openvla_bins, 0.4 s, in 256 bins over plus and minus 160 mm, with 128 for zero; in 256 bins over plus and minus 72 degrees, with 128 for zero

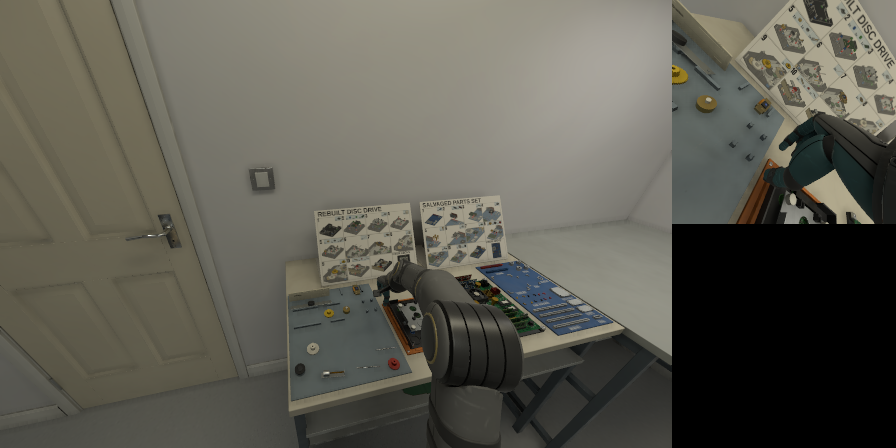R 157 250 754, 0 89 45, -15 -45 88, 19, tips 12 17 105, 13 61 105, 5 36 61. Base. Camera 629, 0 -89 -46

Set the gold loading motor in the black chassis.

62 131 129 128 113 121 62 128 128 128 128 128 128 128 129 129 128 128 128
